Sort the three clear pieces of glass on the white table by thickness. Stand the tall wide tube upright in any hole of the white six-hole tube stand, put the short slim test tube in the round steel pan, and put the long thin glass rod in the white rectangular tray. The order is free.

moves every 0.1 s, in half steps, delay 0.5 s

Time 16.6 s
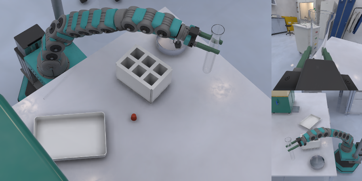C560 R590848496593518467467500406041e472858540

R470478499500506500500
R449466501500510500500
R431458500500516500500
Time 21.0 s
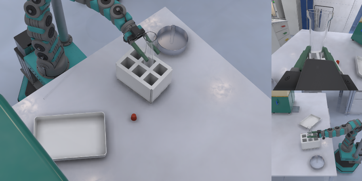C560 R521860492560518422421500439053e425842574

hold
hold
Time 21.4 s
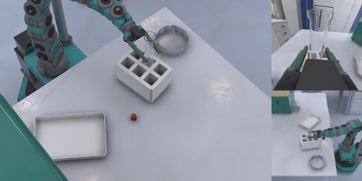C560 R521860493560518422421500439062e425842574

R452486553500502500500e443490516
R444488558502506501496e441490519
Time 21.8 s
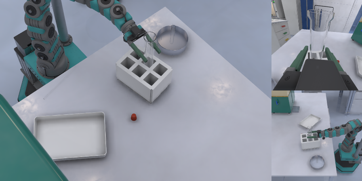C560 R521860493560518422421500439062e425842574

R434518504515534511500
R422526495516536509497e500490496
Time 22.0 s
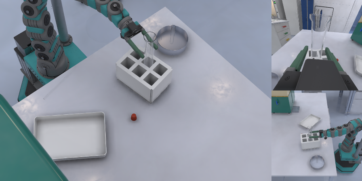C560 R517859498561517422421500438062e420841576

R415530489517538507500e500490488
R413534483517538507497
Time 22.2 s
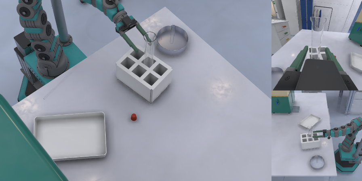C560 R511858505558518421419500441062e413840579

R411536479518538505500
R410538477518538505497
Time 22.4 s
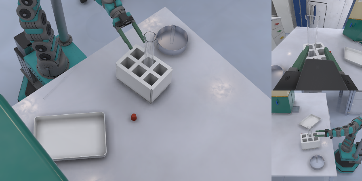C560 R504859506548524416413500450055e411838579

R409540474519536504500
R409542474517536503496e496496475
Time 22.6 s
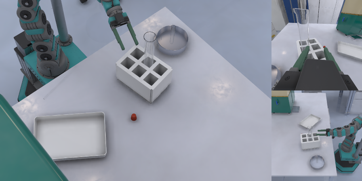C560 R495862506537531412408501462052e410837579

R405542474518538501500e494496469
R405542474518536501497e491496467
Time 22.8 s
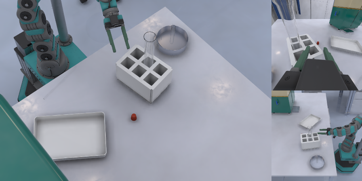C560 R486866504524537410403501474049e409837578

R402544475519536499500e486498464
R403544477517536498497
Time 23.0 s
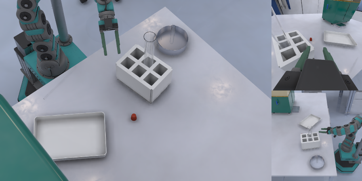C560 R476870501512543410401501487046e408836577

R400546478517536498500e486500480
R400548478518536496496e481500480
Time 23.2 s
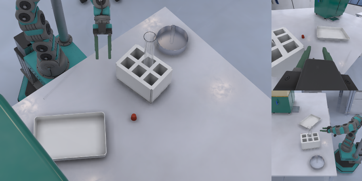C560 R466875499501548412400501500042e407836574

R401550481519534495500e479502481
R405550485518534492497e478502483
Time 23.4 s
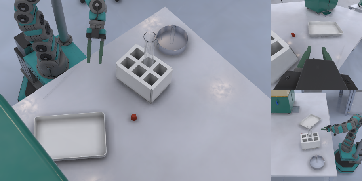C560 R456880496490554416401501512039e405835571

R420548492517532491500
R437544494516530493500
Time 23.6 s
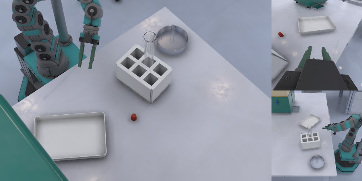C560 R445885493480559422403501525036e402836567

R461534496513524493500
R482524499507516495500
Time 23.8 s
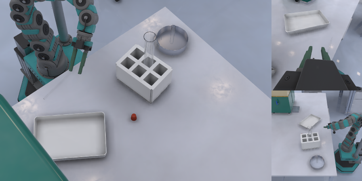C560 R434890491472565429407501538032e400836565

R493512501504508497500
R497502501503502499497
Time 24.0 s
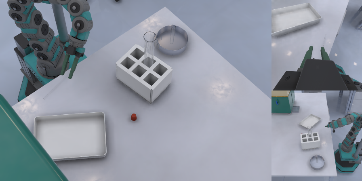C560 R424896490465570438413501549029e397836564

R497500501500500500497
R498500499500500500497
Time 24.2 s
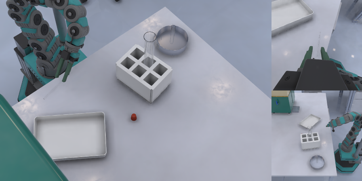C560 R418900489461574446419500558029e395836560

R498498499500500500497
R498498499500500500497
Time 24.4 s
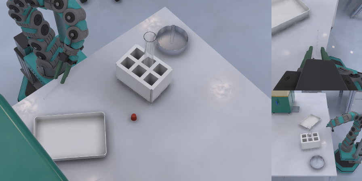C560 R417903489460576449422500562029e395836557

R500500500
hold
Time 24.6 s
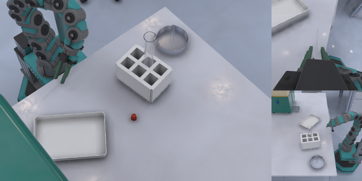C560 R416903489460577450422500562029e395836557

hold
hold
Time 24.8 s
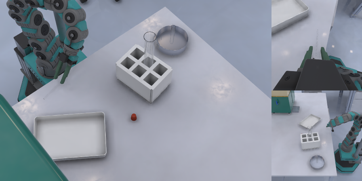C560 R416903489460577450422500562026e395836557

hold
hold
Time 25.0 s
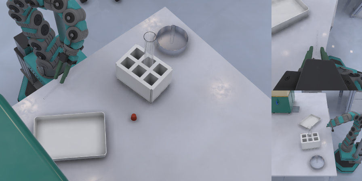C560 R416903489460577450422500562026e395836557

R499502497
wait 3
R500502500500500500496
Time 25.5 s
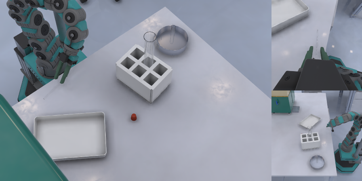C560 R417903489460577450422500562026e395836557

R500506500
R498510499
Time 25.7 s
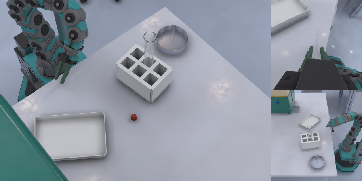C560 R417903489460577450422500562026e396836557

R498512499501498498500
R500510500
R500510500500498500500
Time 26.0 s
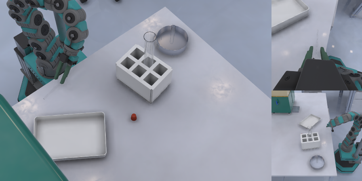C560 R417903489460577450422500562026e396837557

R500512500
R498512499
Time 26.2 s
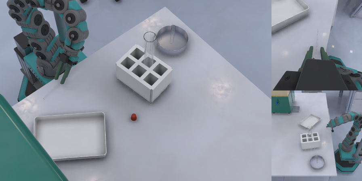C560 R417904489460576450422500562026e396837557

R498510499
R498510499
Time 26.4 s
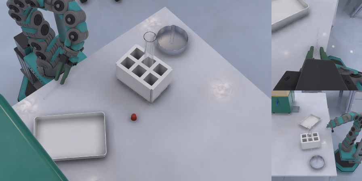C560 R416905489460577450421500562022e396837557

R498510499
R498500499
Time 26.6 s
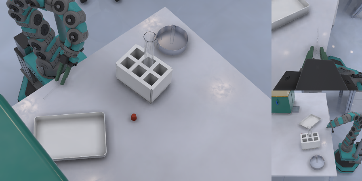C560 R417907489461577449421500561022e396837557

hold
hold
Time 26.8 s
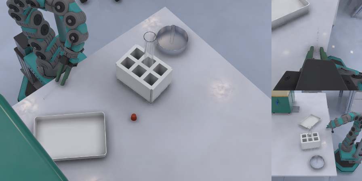C560 R417908489461577449421500561022e396838557

hold
hold
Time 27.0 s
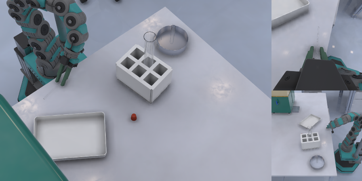C560 R417908489461576449421500561022e396838557

hold
hold
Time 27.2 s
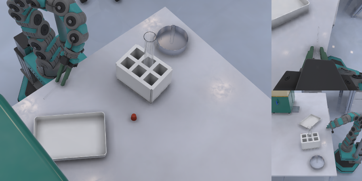C560 R417908489461576449421500561022e396838558

R498500499500500500494
hold
R498500499500500500494
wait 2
R500500500500500500494
hold
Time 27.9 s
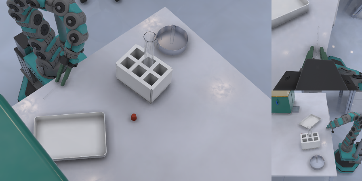C560 R417908489461577449421500561022e396838557

R499500497501500498497
hold
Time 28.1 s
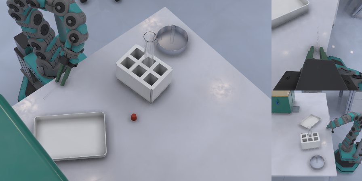C560 R417908489461576449421500561016e396838558

R498500499500500500497
hold
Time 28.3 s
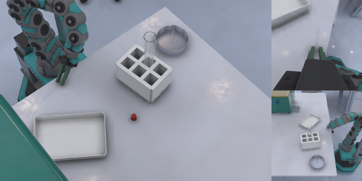C560 R417908489461576449421500561012e396838558

hold
R498498499500500500504
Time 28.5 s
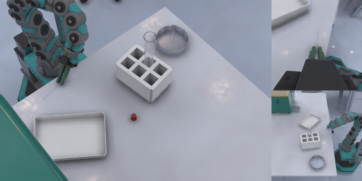C560 R417908489461576449421500561006e396838558

R498486499
R499472502
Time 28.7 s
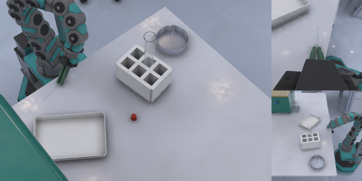C560 R417908489461577449421500561006e396838557

R496464507
R494460510
R494464510e500490525
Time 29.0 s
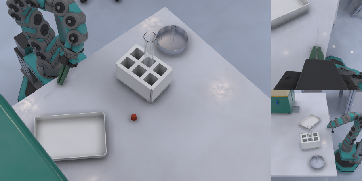C560 R417908489461577449421500561005e396838557

R493474508e508492527
R496486503
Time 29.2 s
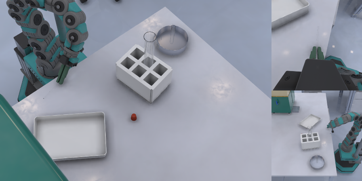C560 R417906489461577449421500561005e396838558

hold
hold
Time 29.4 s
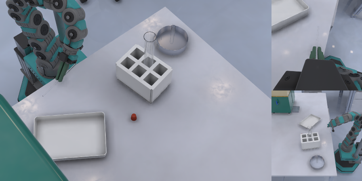C560 R416902491461577449421500561005e395837559

hold
R503498479500502500500
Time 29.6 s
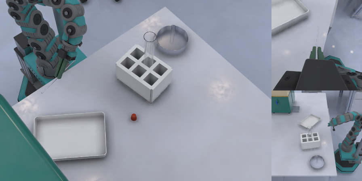C560 R416898492461577449421501561005e394835561

R508496457500504500500
R515494433500506500500
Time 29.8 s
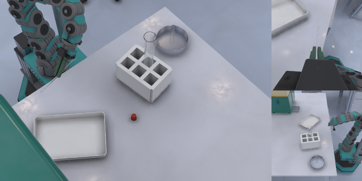C560 R415897492461577449421500561005e395835563

R519490417499508502500
R521490406497510501500
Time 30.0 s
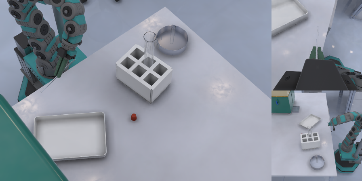C560 R415897492461577449421500561005e395835563

R520490403497510501500
R520488403497508501500e551512421
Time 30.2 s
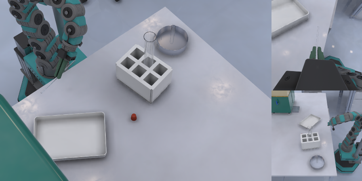C560 R416897489460577450422500562005e396835561

R523488403496508500500
R523490403496510500500
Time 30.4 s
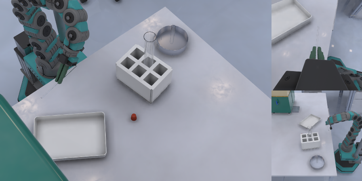C560 R418896481459577452424499565005e400834556

R523490403497510501500
R523494403497510501500
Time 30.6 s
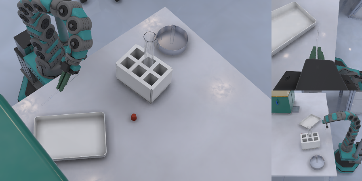C560 R420895471456577454427499568005e407834547

R522502404496510500500
R520516408495510502500
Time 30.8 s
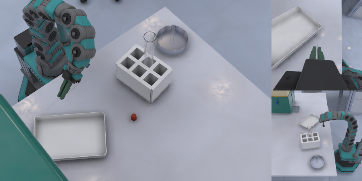C560 R423894460454577456429499571005e413836538

R519526414496510503500
R517536434497510501500
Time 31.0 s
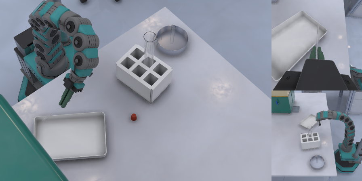C560 R425893449452577458433499574005e420838529

R509544455496508500500
R503540479497506501500
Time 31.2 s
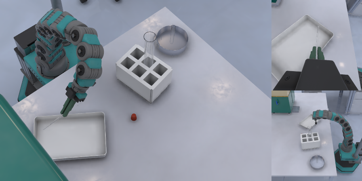C560 R428892439451578461437499577005e428841519

R501530494
R500522500
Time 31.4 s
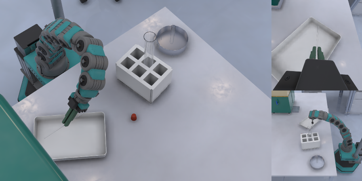C560 R430895429449577463440499580005e436847510

R499518502
R500510500
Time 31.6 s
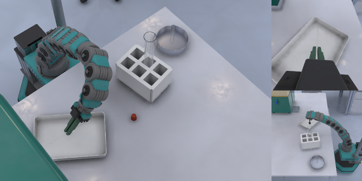C560 R432900422447577465443499582005e442853502

hold
hold
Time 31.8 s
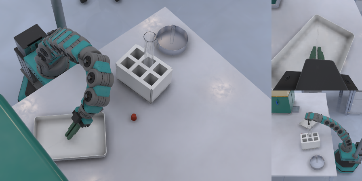C560 R432904420446576465445499584005e444856499

R499498502
hold
